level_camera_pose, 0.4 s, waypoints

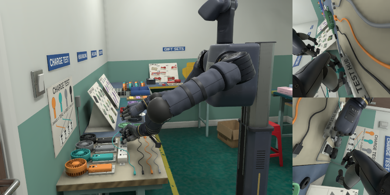R -143 404 1319, -78 49 39, -45 0 -89, 6, tips 17 32 106, 18 63 108, 6 43 75, -10 40 66, -21 39 59. L -152 484 1166, -88 47 -9, 10 0 -100, 4, tips 16 -34 106, 19 -60 108, 6 -45 62, -10 -43 55, -22 -42 51. Base. Camera 521, -1 21 98, 100 3 0
R464601580422549539455500411006t500500500i500500500m500500500r500500500l500500500 L462621542412547491510500400004t500500500i500500500m500500500r500500500l500500500 B500500500

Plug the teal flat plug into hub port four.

R464601580422549539455500411007i500499500l501500500 L462623541413548491510500401000t505481489i504519487
